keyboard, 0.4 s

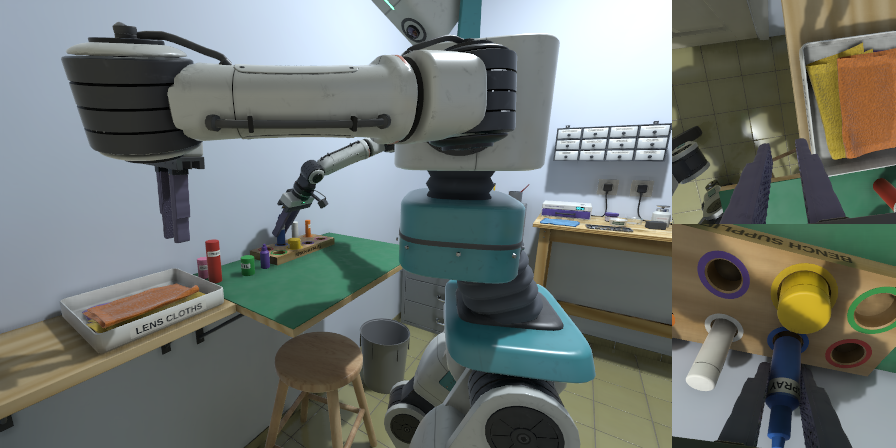R -202 262 1101, -49 82 30, -52 0 -86, 29. L -286 133 552, -6 100 4, -80 -7 60, 25. Base. Camera 336, 0 21 98, 100 1 0

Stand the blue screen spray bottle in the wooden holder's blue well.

R> d1 f13 x4
